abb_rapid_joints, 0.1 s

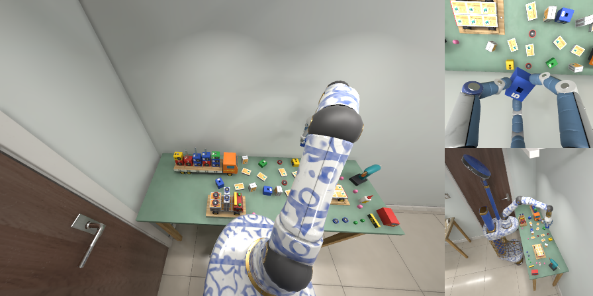R joints 16 38 -15 70 9 73 -93, 562 -236 276, 1 -1 -100, 46 89 -1, 39, tips 0 -23 144, 27 13 145, -27 12 146. Torso joints 578. Base. Camera 18 156 800, 66 4 -75, 6 -100 0
MoveAbsJ [15.8,37.5,-15.5,70.1,9.4,72.8,-93.5], vmax, fine, tool0;
g_MoveTo 39.1;
Set_thumb [0.0,-22.9,143.9];
Set_index [27.4,12.9,145.4];
Set_middle [-27.0,11.8,145.6];
Set_torso [578.0];
Set_base [0.0,0.0,0.0];

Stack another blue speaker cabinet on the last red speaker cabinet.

MoveAbsJ [10.6,32.1,-11.8,78.1,6.5,70.2,-98.9], vmax, fine, tool0;
g_MoveTo 24.3;
Set_thumb [0.0,-19.0,142.0];
Set_index [10.7,9.3,139.4];
Set_middle [-10.6,8.0,139.7];
